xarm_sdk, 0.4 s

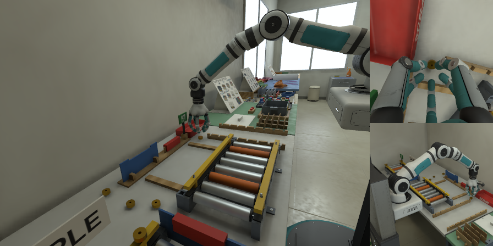R 729 17 60, 0 0 -100, -78 63 0, 36, tips 0 -28 146, 24 -8 146, 15 20 146, -15 21 146, -24 -8 146. Base. Camera 294 873 421, 50 -81 -31, -86 -50 -8
arm.set_servo_cartesian([729.4, 16.6, 60.1, 179.9, -0.1, -128.8])
arm.set_gripper_position(196)
arm.move_thumb(0.0, -27.9, 146.5)
arm.move_index(24.2, -8.0, 146.1)
arm.move_middle(15.0, 20.4, 146.2)
arm.move_ring(-14.8, 20.6, 146.1)
arm.move_little(-23.9, -7.7, 146.4)
base.move(0.0, 0.0, 0.0)

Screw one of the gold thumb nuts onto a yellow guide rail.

arm.set_servo_cartesian([729.0, 15.9, 53.1, 179.9, -0.1, -128.7])
arm.set_gripper_position(205)
arm.move_thumb(0.0, -27.4, 146.4)
arm.move_index(25.9, -8.0, 147.0)
arm.move_middle(15.7, 22.3, 146.7)
arm.move_ring(-15.6, 22.3, 147.0)
arm.move_little(-25.9, -8.1, 146.9)
base.move(-0.1, -0.1, 0.0)
